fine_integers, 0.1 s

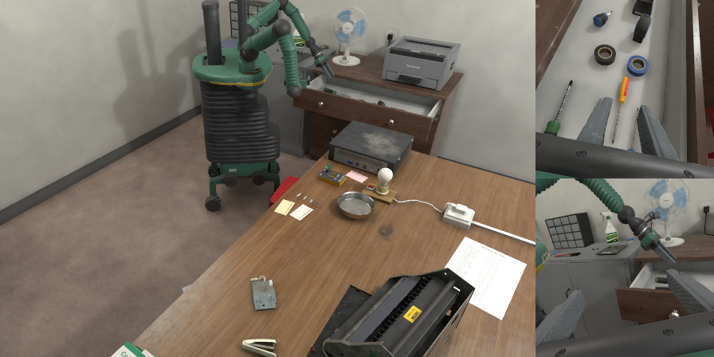R 343 -202 955, 24 96 -12, 97 -24 7, 110. L 615 135 833, 51 -39 -76, -61 -79 0, 36. Base. Camera -3 -2344 1785, 6 81 -58, 100 -8 -1
34284,-20208,95548,-14620,-12209,-13618,11000,61550,13466,83324,26138,-8847,9548,3597,0,0,0

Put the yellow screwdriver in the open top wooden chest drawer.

34289,-20211,95547,-14642,-12210,-13611,11000,59005,15435,87135,26079,-8891,9476,3597,-9,-5,1
